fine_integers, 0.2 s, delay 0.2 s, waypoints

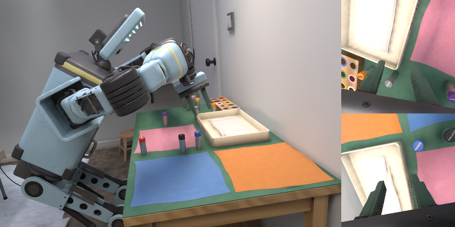R 523 -251 935, 32 0 -95, -95 -1 -32, 45. L 522 -46 934, 31 0 -95, -95 -1 -31, 47. Base. Camera 359 -1109 1178, 6 96 -27, 99 -9 -11
52258,-25065,93468,-20608,20327,-3313,4511,52206,-4605,93405,-20639,20380,-3231,4735,0,0,0

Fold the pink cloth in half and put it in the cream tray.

44806,-25064,91986,-21642,21595,-1207,4190,45154,-4383,91944,-21275,21114,-2038,4235,49,17,2
